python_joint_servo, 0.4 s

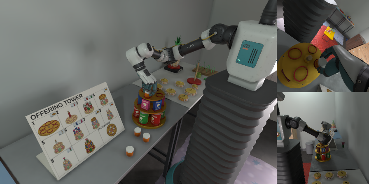R joints 11 54 109 96 -107 -74, 350 -347 220, -1 -2 -100, -24 97 -2, 29, tips 15 23 124, 23 67 125, 6 67 125, -10 42 56, -22 41 51. Torso joints 446. Base. Camera 969 265 721, -57 -65 -50, -77 63 6
arm.servo_j([0.198, 0.935, 1.908, 1.672, -1.866, -1.291])
arm.gripper.move(0.029)
arm.move_thumb(0.015, 0.023, 0.124)
arm.move_index(0.023, 0.067, 0.125)
arm.move_middle(0.006, 0.067, 0.125)
arm.move_ring(-0.010, 0.042, 0.056)
arm.move_little(-0.022, 0.041, 0.051)
torso.move(0.446)
base.move(0.000, 0.000, 0.000)

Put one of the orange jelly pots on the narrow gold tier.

arm.gripper.move(0.032)
arm.move_thumb(0.015, 0.021, 0.124)
arm.move_index(0.023, 0.069, 0.126)
arm.move_middle(0.006, 0.069, 0.125)
arm.move_ring(-0.011, 0.042, 0.057)
arm.move_little(-0.021, 0.041, 0.052)
